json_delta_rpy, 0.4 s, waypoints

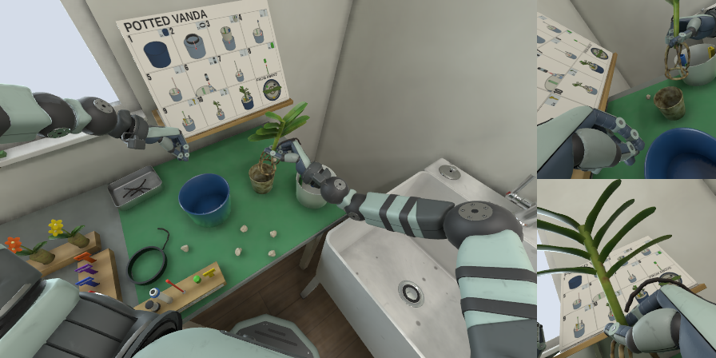R 535 126 1040, -17 98 -2, 91 17 38, 0, tips 22 35 104, 14 40 105, 5 38 53, -8 37 47. L 455 340 1036, -8 -26 -96, -96 27 1, 0, tips 13 -44 103, 23 -41 103, 4 -37 101, -8 -34 52. Base. Head 15 51. Camera 129 20 1445, 60 16 -78, 25 -97 0

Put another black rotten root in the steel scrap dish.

{"right": {"position": {"x": -0.2, "y": -0.1, "z": 0.3}, "thumb": {"thumb_x": -3.6, "thumb_y": 8.4, "thumb_z": -2.7}, "index": {"index_x": 1.2, "index_y": -10.4, "index_z": -4.5}, "middle": {"middle_x": 0.1, "middle_y": 0.0, "middle_z": 0.1}, "ring": {"ring_x": 0.0, "ring_y": 0.0, "ring_z": 0.1}}, "left": {"position": {"x": 0.1, "y": 0.2, "z": 0.5}, "thumb": {"thumb_x": -4.9, "thumb_y": 4.1, "thumb_z": 0.9}, "index": {"index_x": 1.0, "index_y": 2.1, "index_z": -0.9}, "middle": {"middle_x": 0.0, "middle_y": -2.1, "middle_z": 1.0}, "ring": {"ring_x": 0.0, "ring_y": 0.0, "ring_z": 0.1}}, "base": {"forward": 0.0, "left": 0.2, "turn_left": -4.0}}
